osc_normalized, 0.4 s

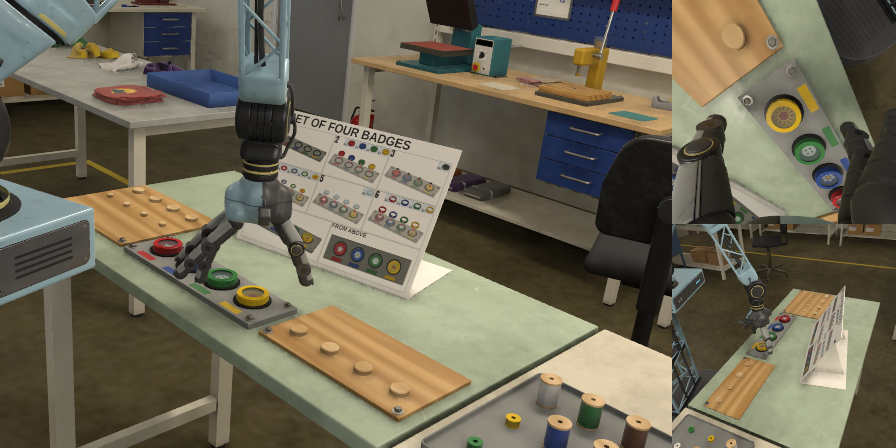R 562 -97 57, 0 0 -100, -61 79 0, 152, tips 0 -92 176, 30 124 157, 0 90 178, -30 124 157. Camera -482 -787 615, 83 43 -34, 49 -87 9

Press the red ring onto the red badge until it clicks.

[0.027, 0.093, 0.005, 0.000, 0.000, 0.000, -0.80, 0.000, 0.084, 0.005, 0.000, 0.000, 0.000, 0.000, -0.081, 0.004, 0.000, 0.000, 0.000]
